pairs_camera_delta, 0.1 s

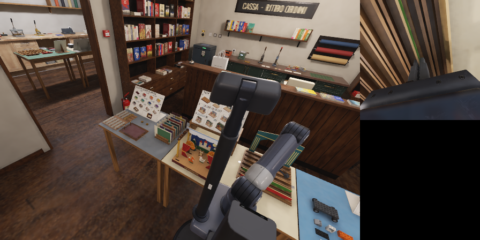R 637 439 1118, -9 81 59, -52 47 -72, 3. Base. Camera 972, 9 -81 -58

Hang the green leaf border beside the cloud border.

position x=+0 y=-2 z=-2 rotation rx=-0.1 ry=-0.1 rz=+0.0 grip=-3 | base forward=+0 left=+0 turn_left=+0.0
